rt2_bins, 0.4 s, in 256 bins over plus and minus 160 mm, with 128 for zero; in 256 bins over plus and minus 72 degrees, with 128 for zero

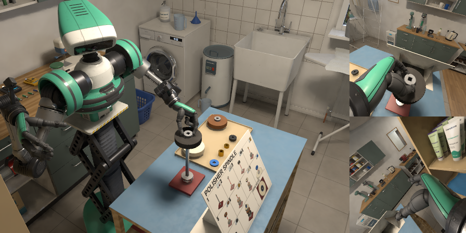R 342 -461 518, 81 49 -32, 51 -86 -3, 96, tips 15 -12 123, 21 106 124, 4 106 125, -13 107 122, -28 104 102. L 521 6 298, 42 -61 -68, -83 -56 0, 21, tips 15 -20 124, 15 -67 125, 6 -45 62, -10 -42 56, -22 -42 51. Base. Camera 1018 -836 1076, -45 68 -58, 84 55 -2

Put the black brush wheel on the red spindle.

0 128 128 128 128 128 128 0 128 128 128 128 128 128 128 128 128 128 128 128 128 128 128 128 128 121 128 128 128 240 128 128 128 128 128 128 128 128 128 128 128 128 128 128 128 128 128 128
